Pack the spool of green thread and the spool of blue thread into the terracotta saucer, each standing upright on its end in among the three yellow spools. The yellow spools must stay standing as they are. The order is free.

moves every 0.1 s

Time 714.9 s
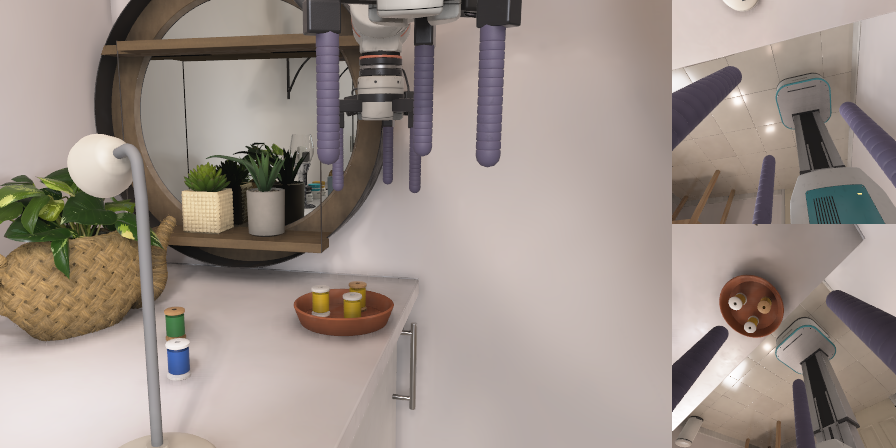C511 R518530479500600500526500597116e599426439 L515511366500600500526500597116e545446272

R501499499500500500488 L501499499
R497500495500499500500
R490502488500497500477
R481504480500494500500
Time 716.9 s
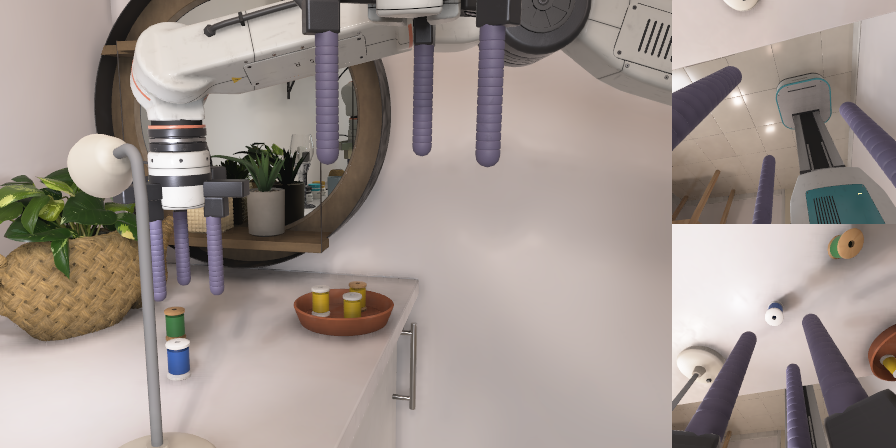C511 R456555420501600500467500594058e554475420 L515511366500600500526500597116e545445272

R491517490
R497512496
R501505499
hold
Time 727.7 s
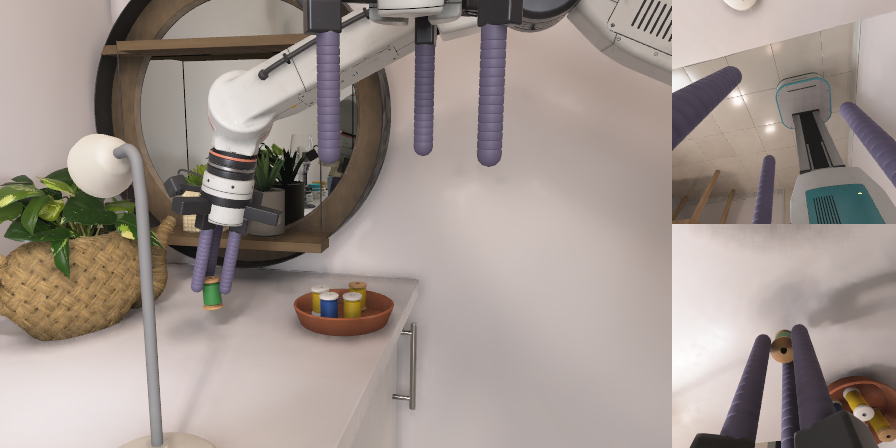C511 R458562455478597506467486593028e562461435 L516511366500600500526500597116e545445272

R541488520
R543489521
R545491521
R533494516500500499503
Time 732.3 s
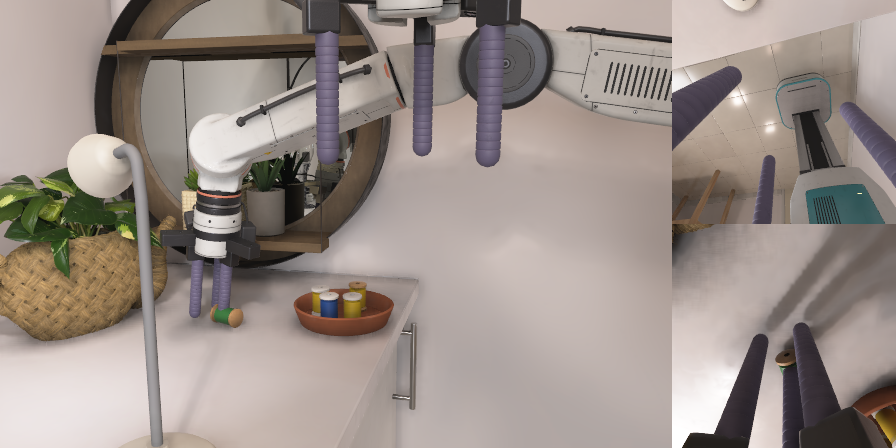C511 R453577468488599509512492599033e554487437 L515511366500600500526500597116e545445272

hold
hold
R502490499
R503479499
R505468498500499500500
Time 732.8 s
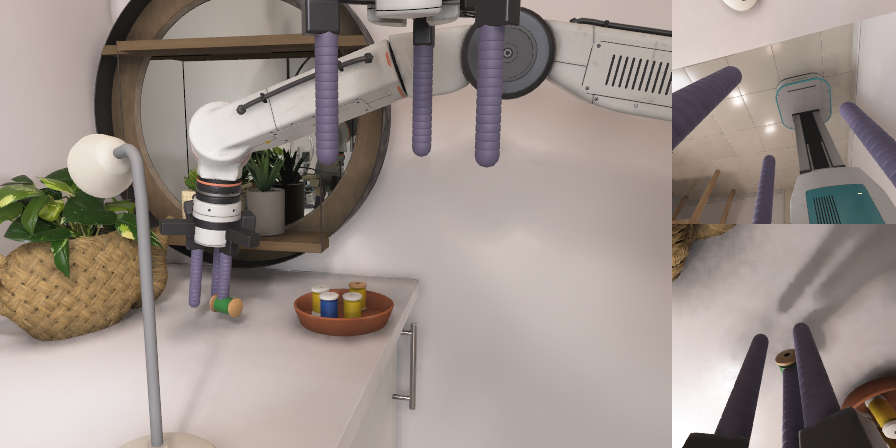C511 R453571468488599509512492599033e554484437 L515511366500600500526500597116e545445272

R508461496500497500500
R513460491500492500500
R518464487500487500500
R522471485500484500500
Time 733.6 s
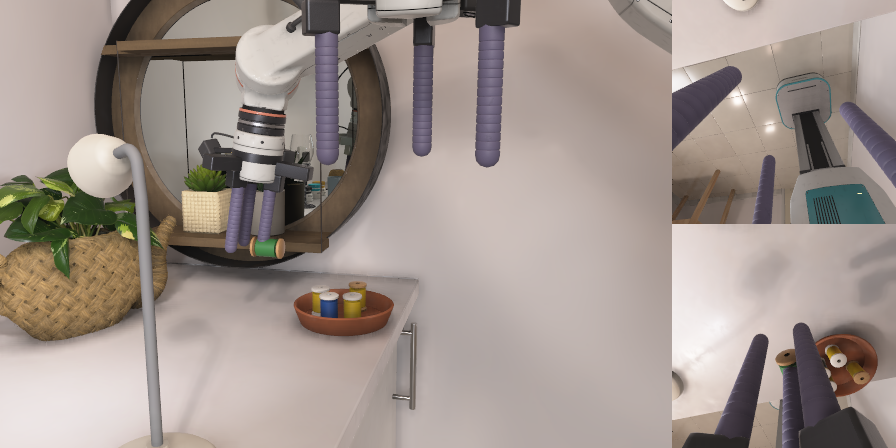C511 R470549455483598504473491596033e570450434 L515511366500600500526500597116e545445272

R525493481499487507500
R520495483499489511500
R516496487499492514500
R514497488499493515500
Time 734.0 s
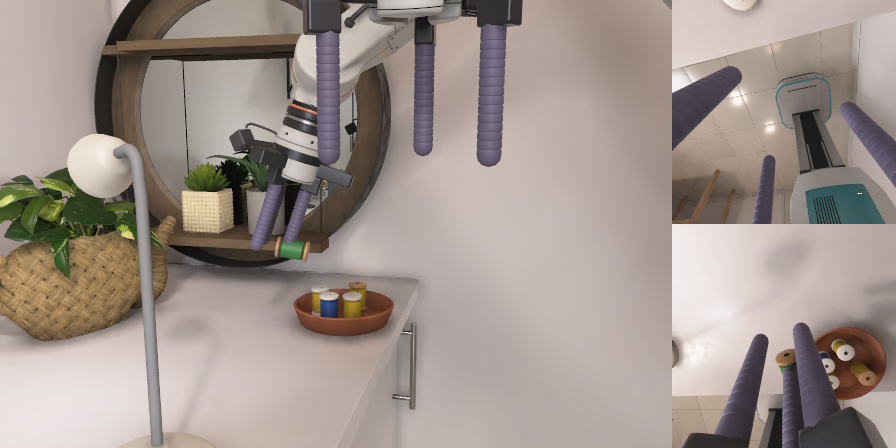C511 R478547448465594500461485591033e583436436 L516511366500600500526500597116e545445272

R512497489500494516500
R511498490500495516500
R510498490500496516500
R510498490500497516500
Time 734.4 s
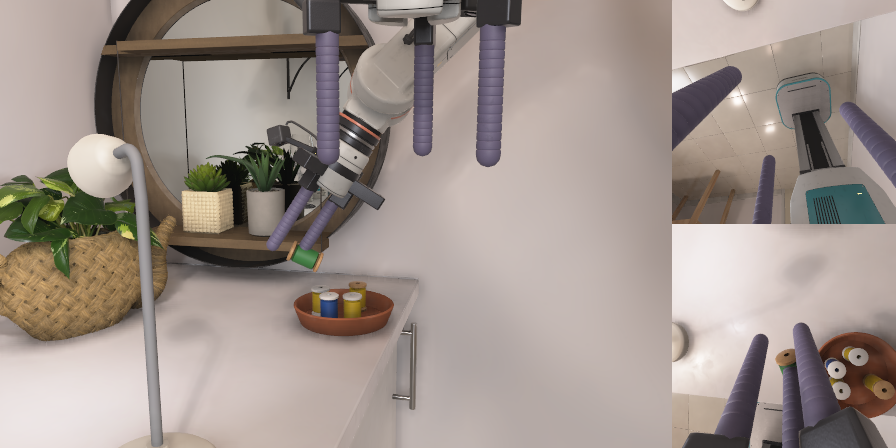C511 R482547443443582497459474588033e593430441 L515511366500600500526500597116e545446272

R510498491500497517500
R509498491500497517500
R509498491499498517500
R509498492499498517500
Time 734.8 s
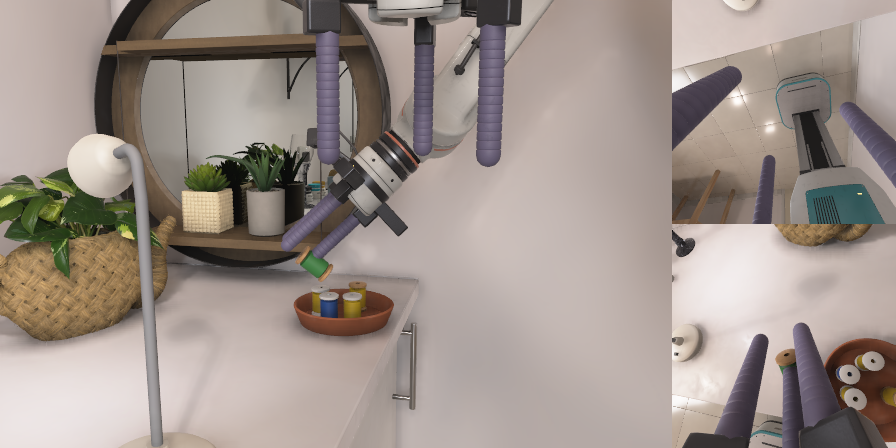C511 R486546439424565495463464586033e599430448 L515511366500600500526500597116e545446272

R509499492500498517500e500511524
R509499492500499517500
R509499492499499517500
R509500491499499517500
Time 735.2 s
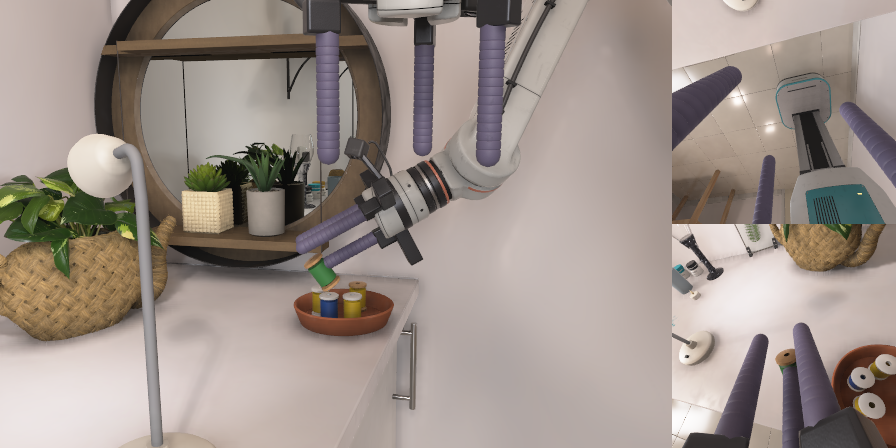C511 R490546436410544493472456585033e598434458 L515511366500600500526500597116e545446272

R509500492499500518500
R510501492499500518500
R510502492498500518500
R509503492498500518500
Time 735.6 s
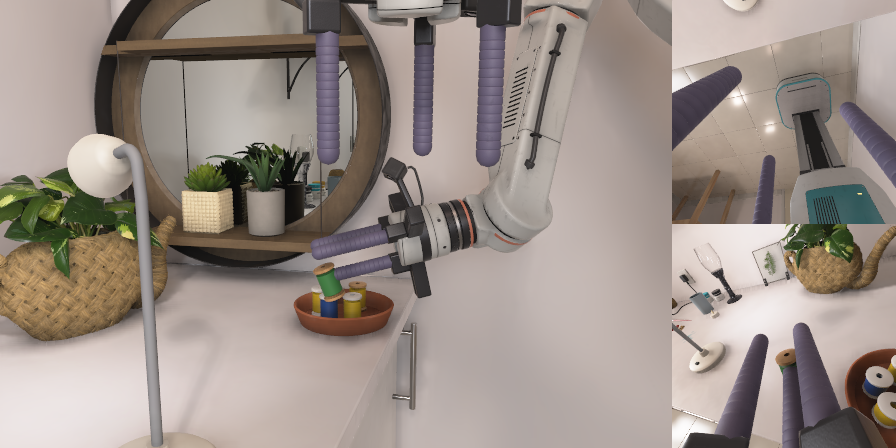C511 R494547432402519493484452586033e590444464 L515511366500600500526500597116e545446272

R510505492498499517500e473540513
R510507493498499517500e473543513
R510508493498500517500e472548509
R509512494499500515500
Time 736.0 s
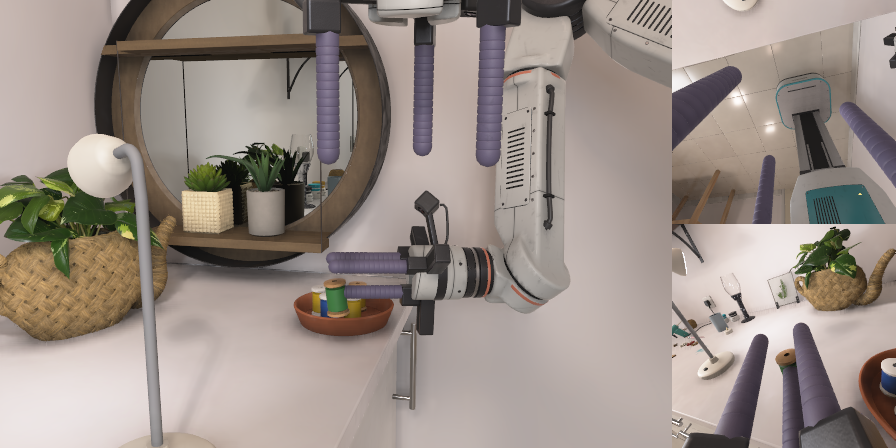C511 R498551429400495492496452587033e579461469 L515511366500600500526500597116e545445272

R507515495499500512500
R505515496499500508500
R503512498500500504500
R502506499
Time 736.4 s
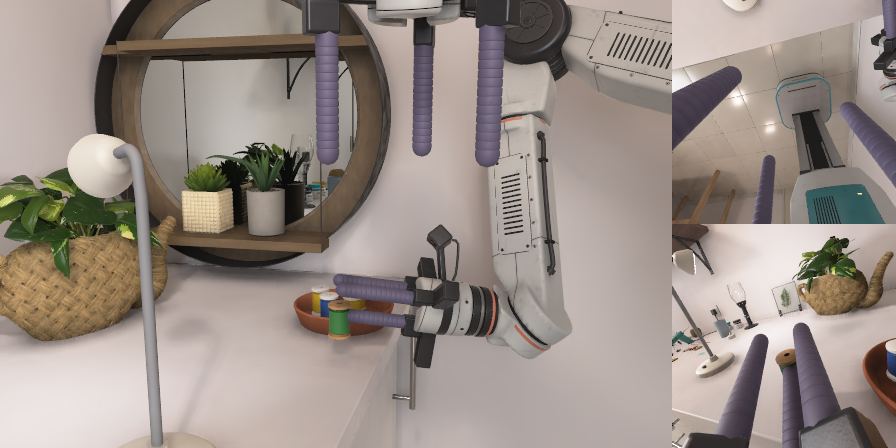C511 R500557428401485492501452588033e573476471 L515511366500600500526500597116e545445272

hold
hold
R501499500
hold
hold
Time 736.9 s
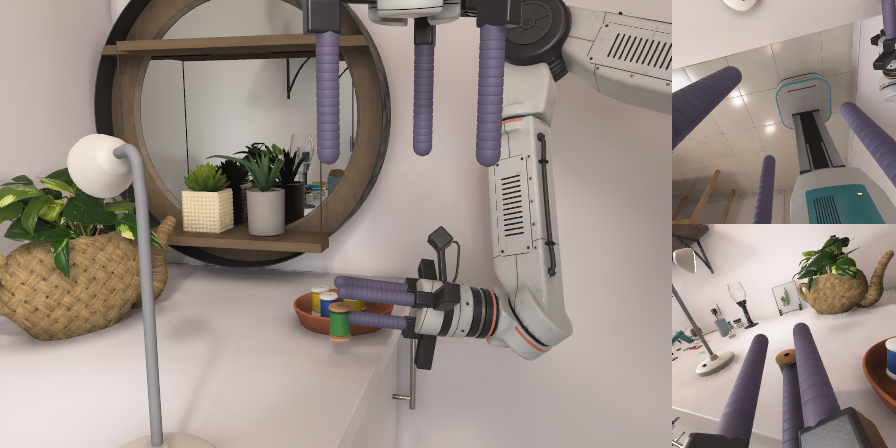C511 R500557428401485492501452588033e573476471 L515511366500600500526500597116e545445272

R500499500
R499499500
R500499499
hold
hold
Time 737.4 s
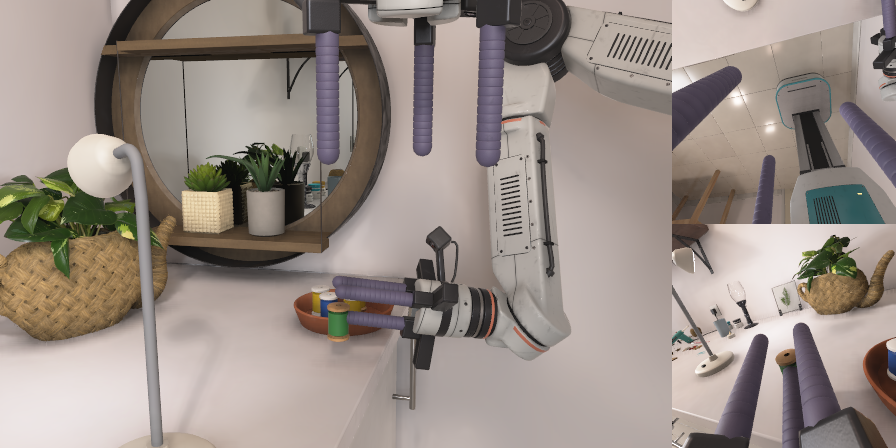C511 R499557428401485492501452588033e573476471 L515511366500600500526500597116e545445272

hold
R501506499
R501513499
R501514500500500501500
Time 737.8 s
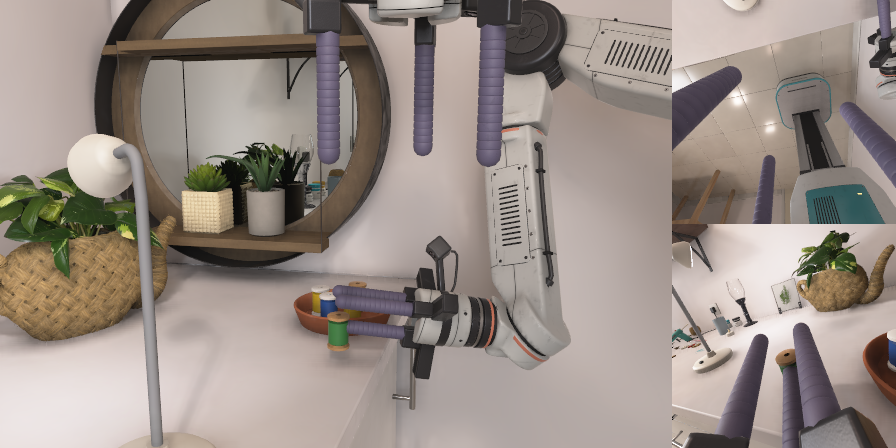C511 R499561428402485492501452588033e571479470 L515511366500600500526500597116e545445272

R501512500
R501508499
R502505499
R502503499
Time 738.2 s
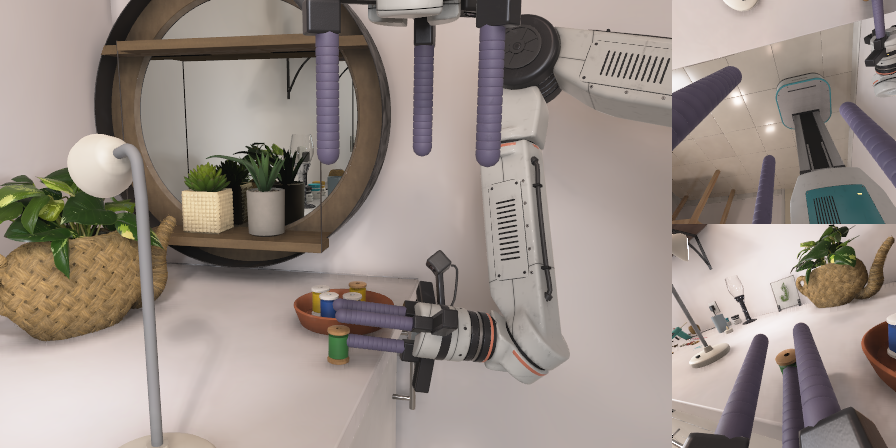C511 R499565428402484492501452588033e570484470 L515511366500600500526500597116e545445272

R501501500500500500513
hold
hold
hold
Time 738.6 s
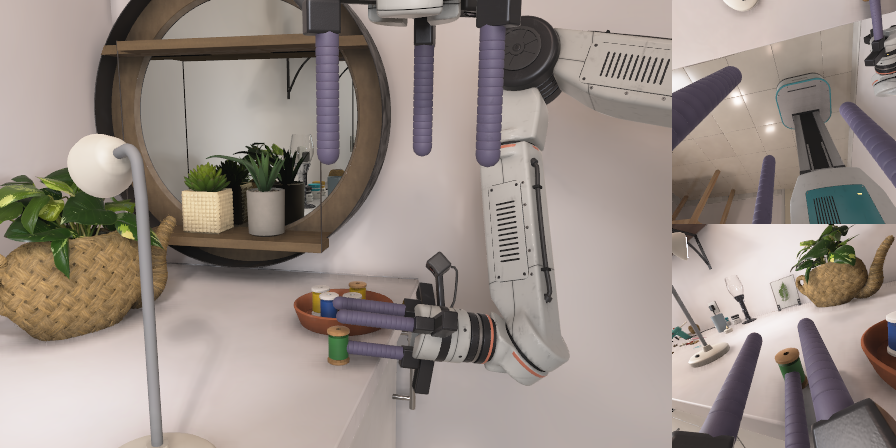C511 R499565428402484492501452588046e570484470 L515511366500600500526500597116e545446272

R502499499
R506498500
R511497500
R515497501
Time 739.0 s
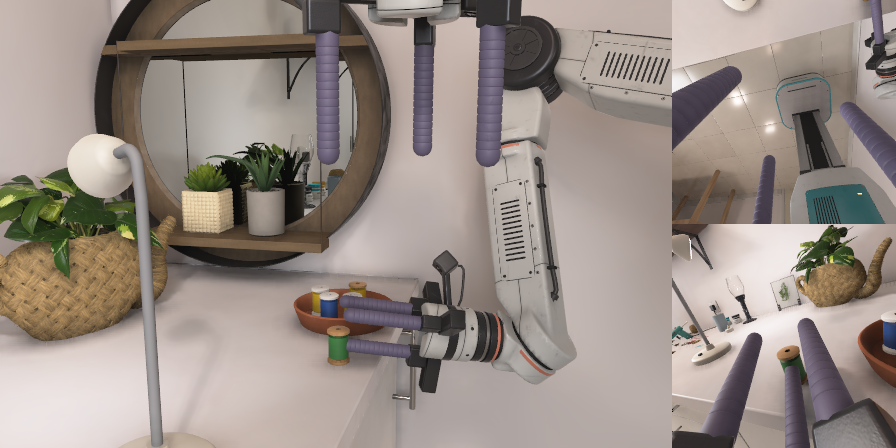C511 R502564428402484492501452588046e570484471 L515511366500600500526500597116e545445272

R516497501500500499512
R512498501500500496500
R506500501500500492500
R503499499501500488500
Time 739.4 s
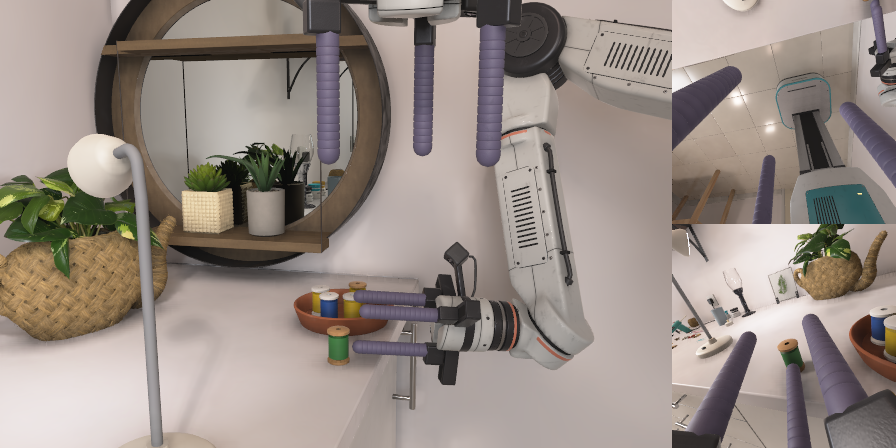C511 R506564429401493492496452588058e572480472 L515511366500600500526500597116e545445272

R502498499502501484500
R501497499501501481500
R500497500501501481500
R499497500501501481500
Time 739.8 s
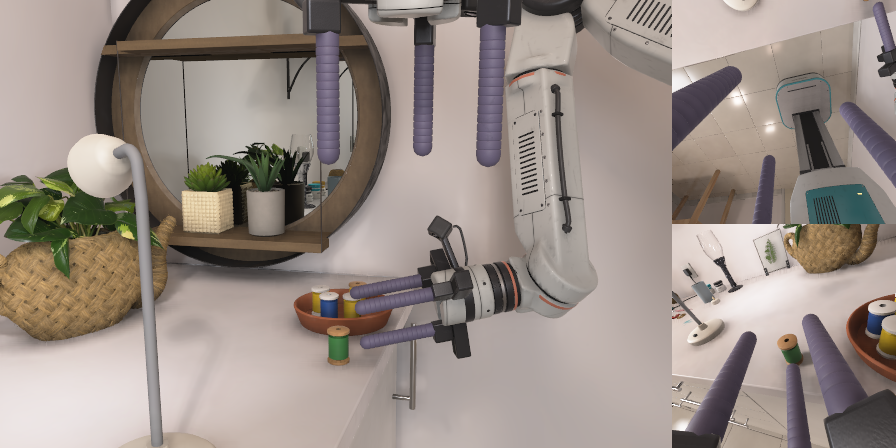C511 R506564429402517493486453587058e578460466 L515511366500600500526500597116e545445272

R498497499501501481500e520457481
R498497499501501481500
R497498499501501481500e518462472
R498498499501500481500e514463459
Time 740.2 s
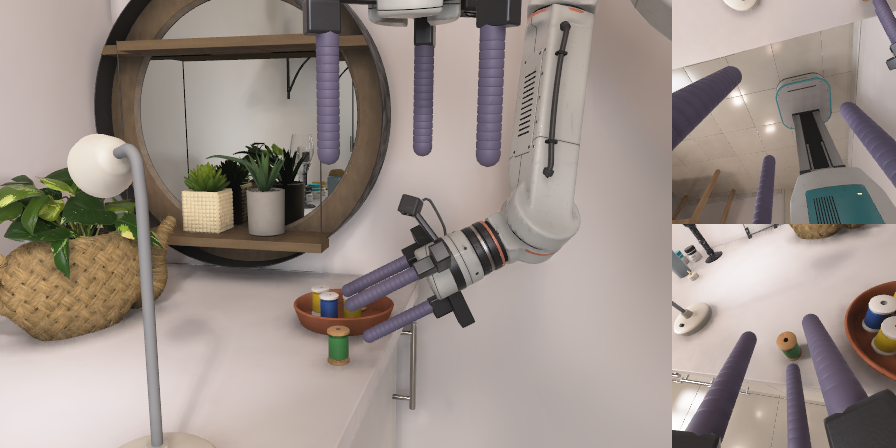C511 R505563429412547495473459587058e586443456 L515511366500600500526500597116e545445272

R498497499501500482500e512467453
R498497499501501482500
R499498500501501482500
R499498500501501482500
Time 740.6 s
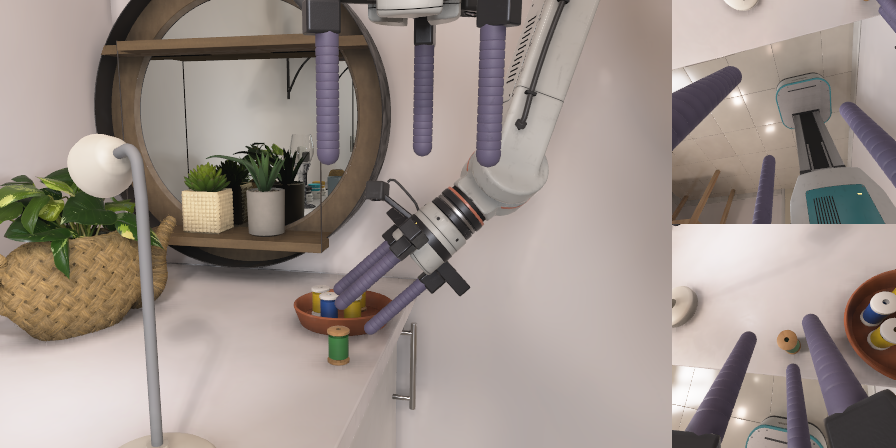C511 R503562429427569496464466587058e592431441 L515511366500600500526500597116e545446272

R499498500501500482500
R499498499501500482500
R498497499501501482500
R499497499501500481500
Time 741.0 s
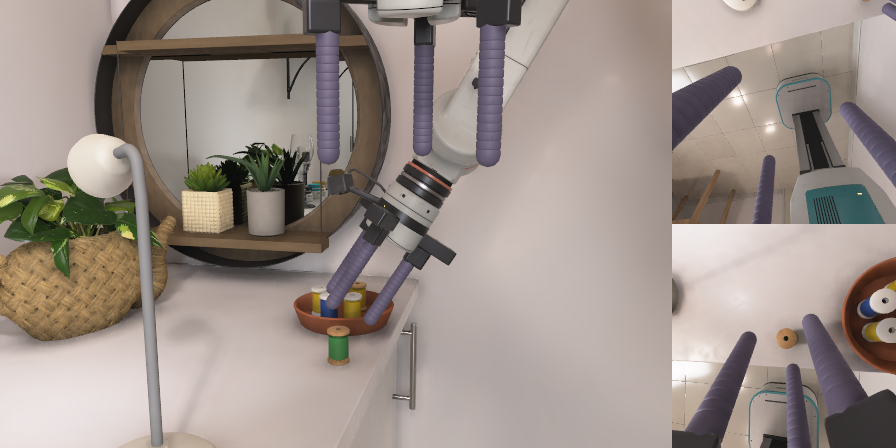C511 R502561429445584497458475587058e594427432 L515511366500600500526500597116e545446272

R499497499501500481500
R499497500502500481500
R500497500502500481500e483510491
R500498500501501481500
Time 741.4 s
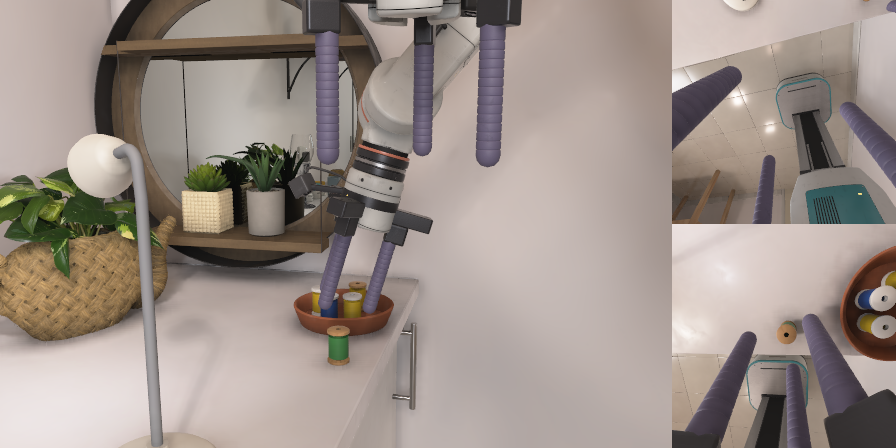C511 R501560428475597499452488587058e590429426 L515511366500600500526500597116e545445272

R500498501501501481500
R502499500501500483500
R503500500500500487500
R503501500500500492500
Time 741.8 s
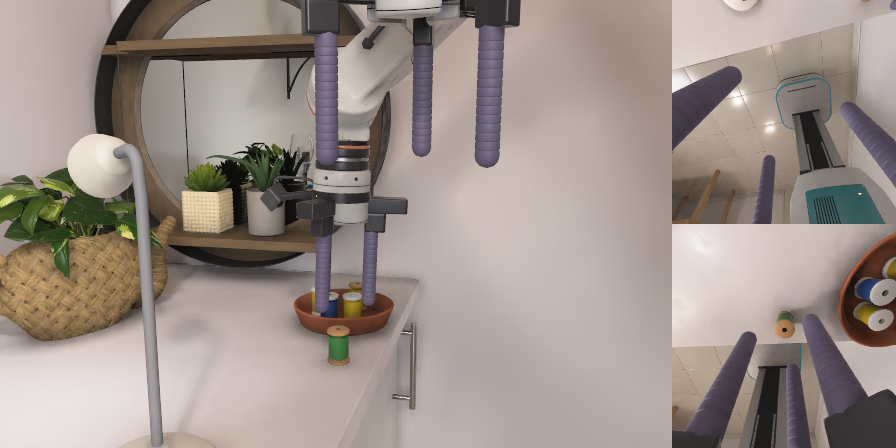C511 R501560428498600500451499587058e582435425 L515511366500600500526500597116e545445272

R502500500501500496500
hold
hold
hold
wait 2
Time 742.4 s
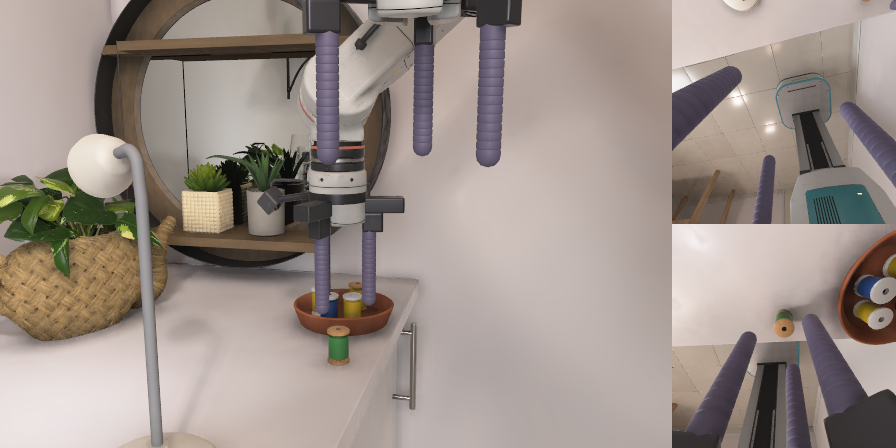C511 R501560428500600500451500587058e580436424 L515511366500600500526500597116e545445272

R502499501
hold
hold
hold
R501509500
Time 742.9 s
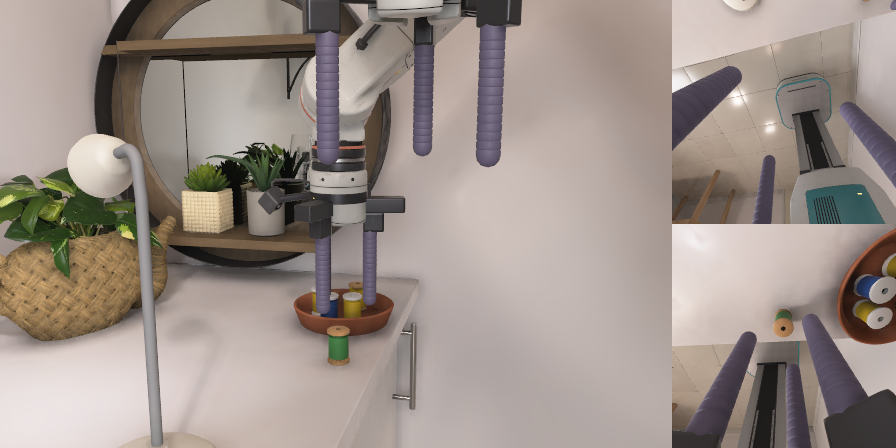C511 R502560428500600500451500587058e580436424 L515511366500600500526500597116e545445272

R500519500
R500524500499500500500
R500523500499500500492
R501518500
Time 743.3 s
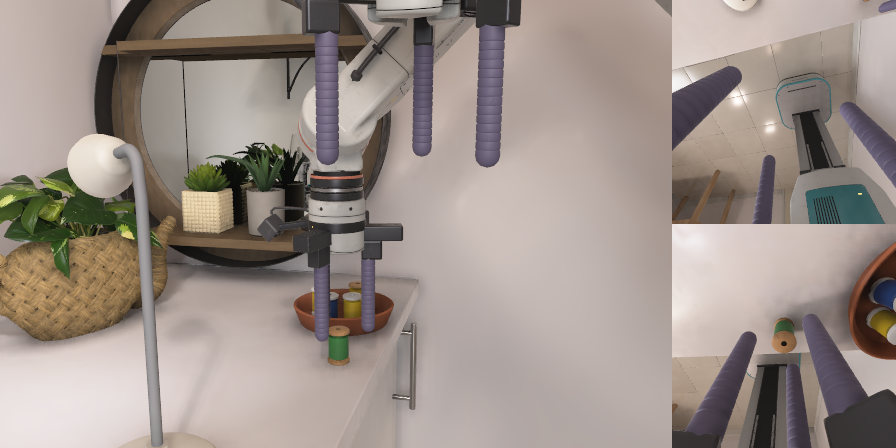C511 R501570428500600499452501587058e576441425 L515511366500600500526500597116e545445272

R502511500500500501461
R502505500
hold
R501501500
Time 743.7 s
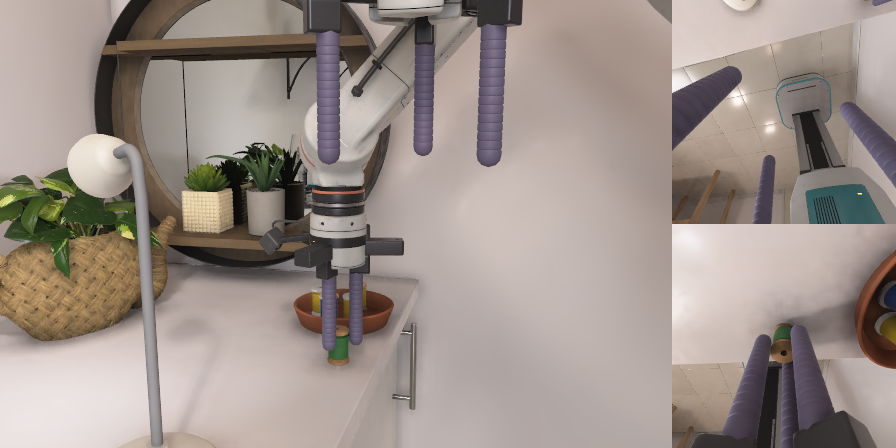C511 R501573428500600500451500587027e574442425 L516511366500600500526500597116e545445272

hold
hold
R502493502500500500490
R503484505
R505476513500501500500
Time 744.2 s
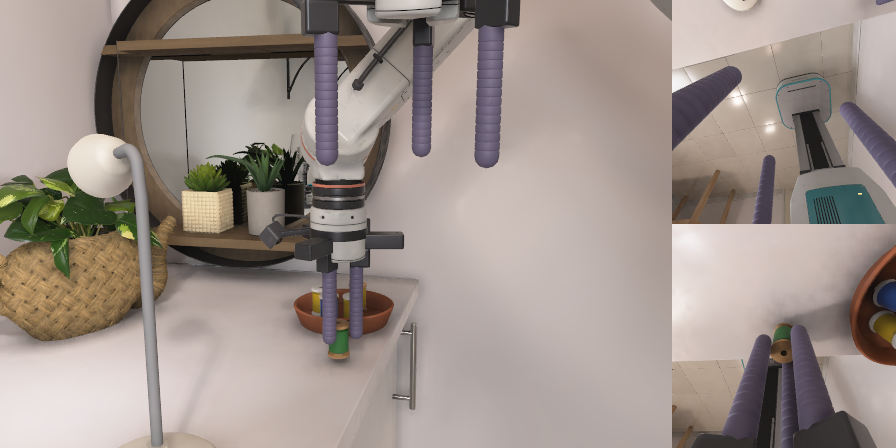C511 R501570429499600500451500587027e576440426 L515511366500600500526500597116e545445272

R509474523500502500500
R512475534500504500500
R514479541500505499500
R515484545500504499500
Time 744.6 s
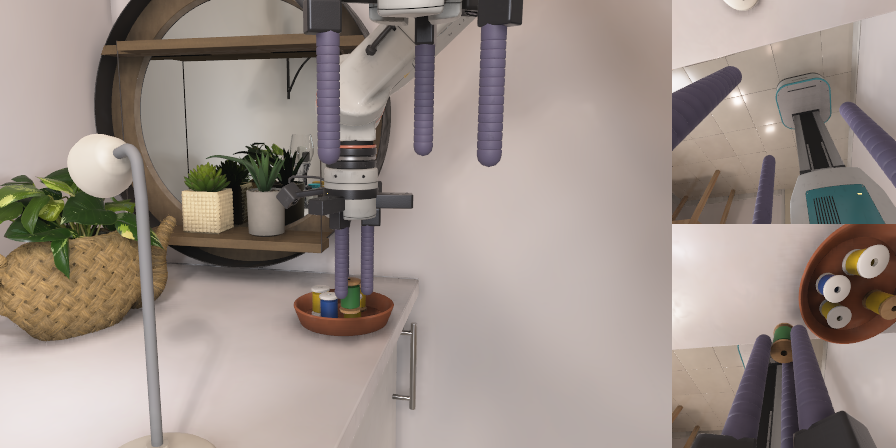C511 R506559443500600499456500590027e584435433 L516511366500600500526500597116e545445272

R514488544501504500500
R513493539501505500500
R512496532501505500500e503501511
R508499523500503500500e499503507
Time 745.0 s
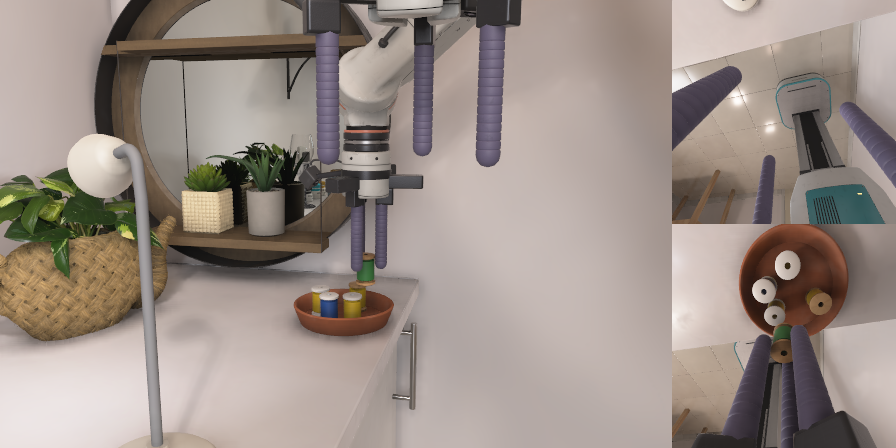C511 R512556461500600500463500593027e589433440 L515511366500600500526500597116e545445272

R505501514500502500500e497504505
R503502506e496504503
Re497503501
hold
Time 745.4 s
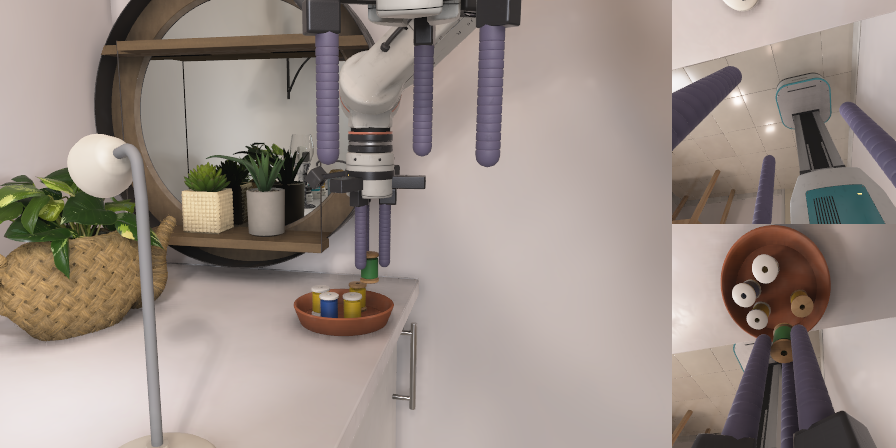C511 R513557465500600500464500593027e589433442 L515511366500600500526500597116e545445272

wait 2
R501499500
hold
R501498499
hold
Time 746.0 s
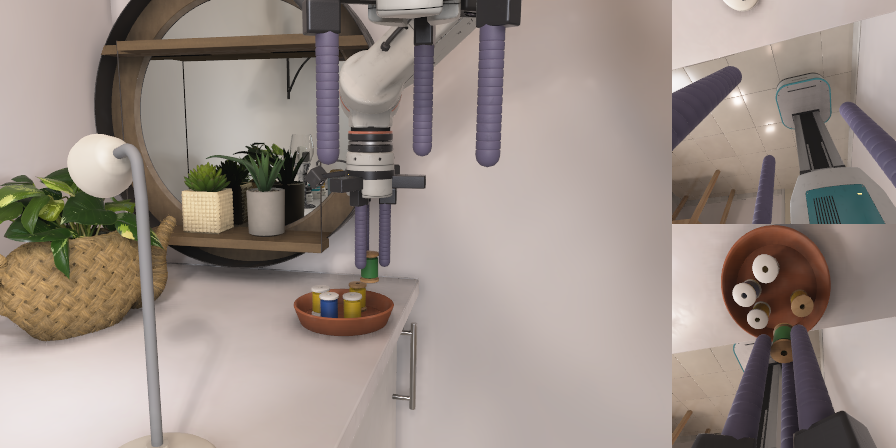C511 R513557464500600500464500593027e589433442 L515511366500600500526500597116e545445272

hold
hold
R501507500
R501515499
R501521499
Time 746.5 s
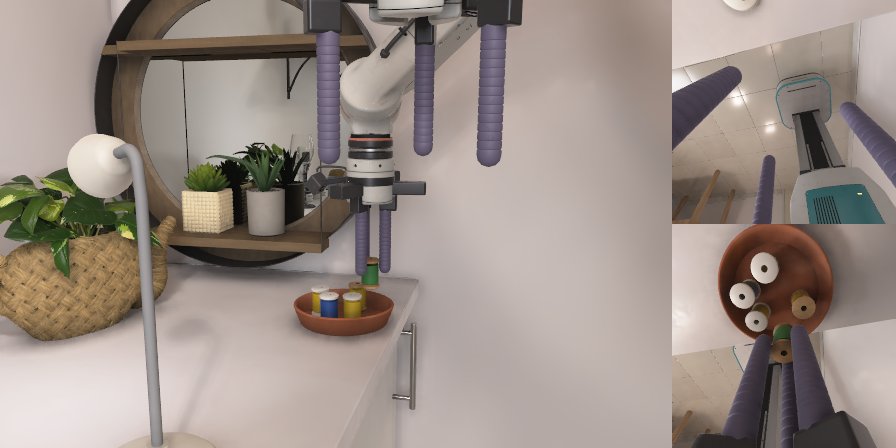C511 R513560464500600500464500593027e587435442 L516511366500600500526500597116e545446272

R500523500
R501520500
R501515500
R501509499
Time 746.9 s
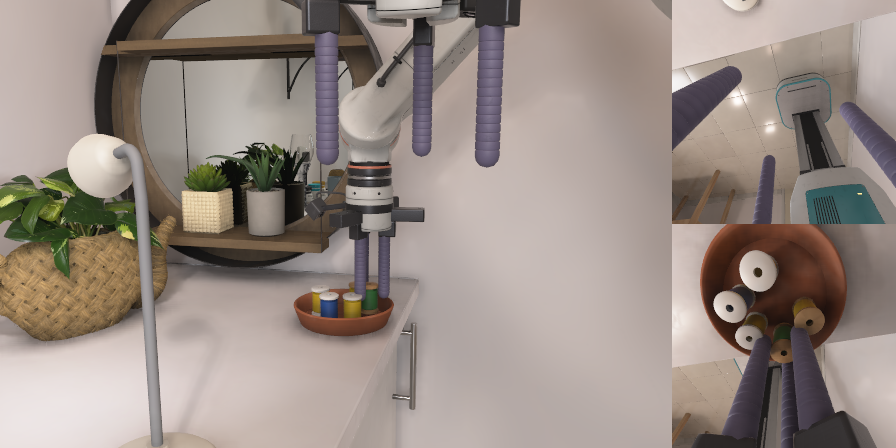C511 R513570464500600500464500593027e583439444 L515511366500600500526500597116e545446272

R501505499501500500513
hold
R501501500
hold
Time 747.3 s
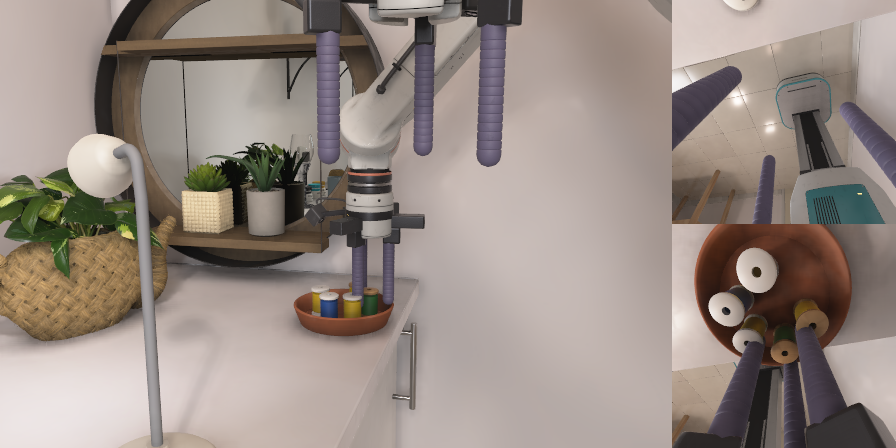C511 R513571464500600501464500593040e582440443 L515511366500600500526500597116e545445272

R501499500
hold
hold
hold
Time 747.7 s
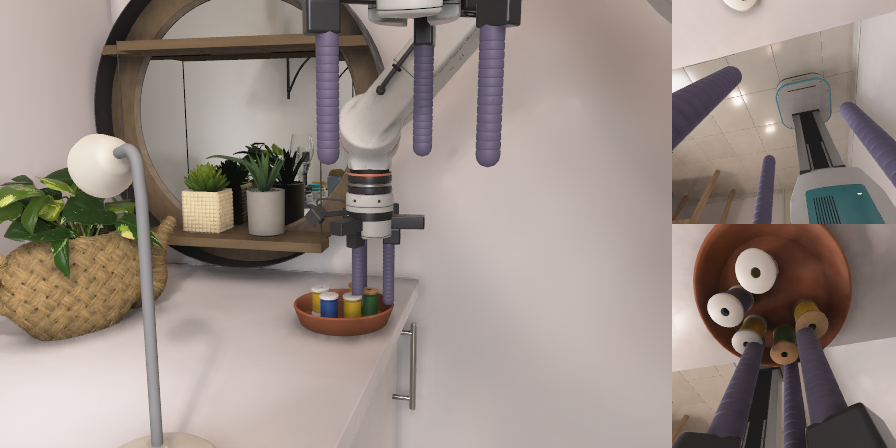C511 R513571464500600500464500593040e582440443 L515511366500600500526500597116e545446272

hold
R501490500
R501481500
R502472499
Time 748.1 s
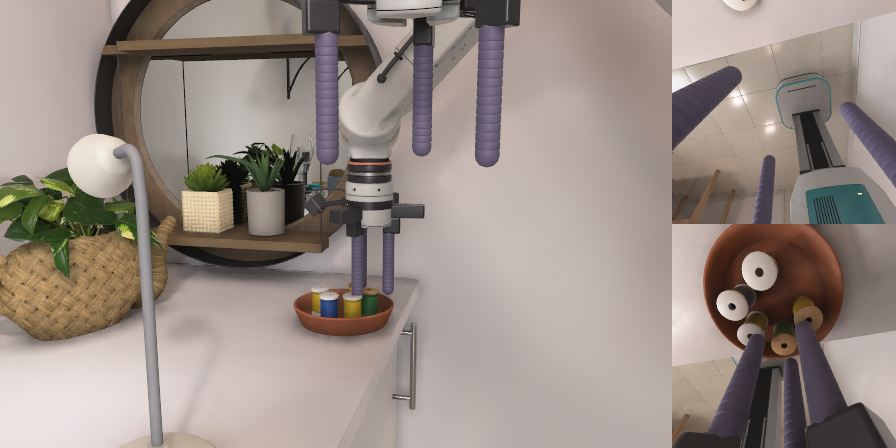C511 R513566464500600501464499593040e584438443 L515511366500600500526500597116e545445272

R504465498500500500514
R508461497
R512461496499500500527
R517465494
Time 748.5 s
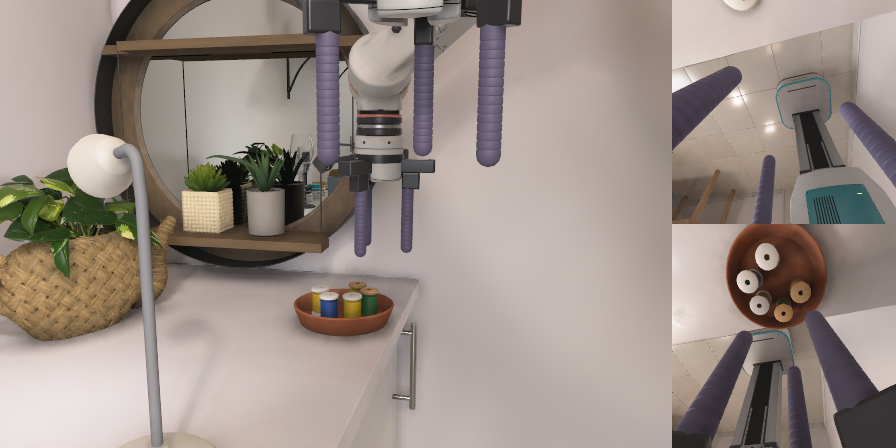C511 R517549463499600500464500593067e594430440 L515511366500600500526500597116e545445272

R519471493500500499514
R518480494
R514487495
R508493497
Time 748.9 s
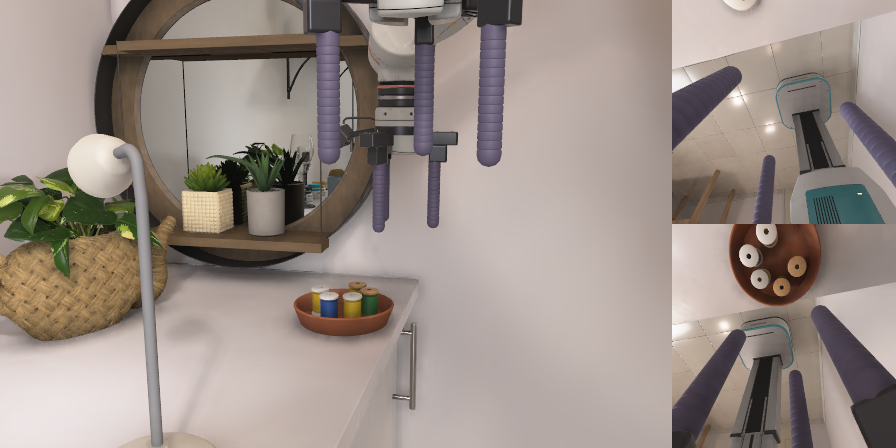C511 R523541460500600500464500593080e603424437 L516511366500600500526500597116e545446272

hold
hold
hold
hold
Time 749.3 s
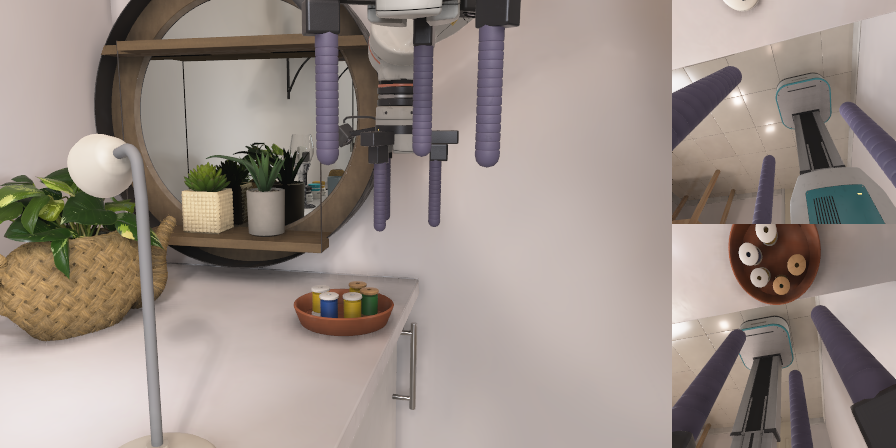C511 R523541460500600500464500593080e603423437 L515511366500600500526500597116e545446272

hold
hold
hold
hold
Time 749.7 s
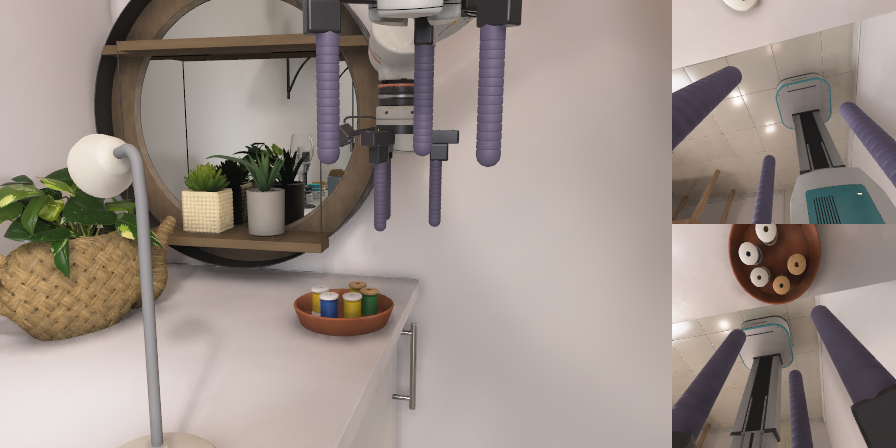C511 R523541460500600500464500593080e603423437 L515511366500600500526500597116e545446272

hold
hold
hold
hold
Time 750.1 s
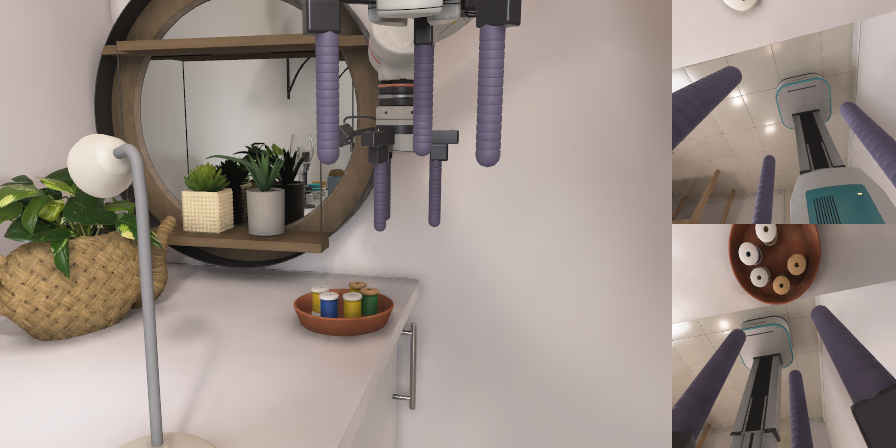C511 R523541460500600500464500593080e603423437 L515511366500600500526500597116e545446272

done
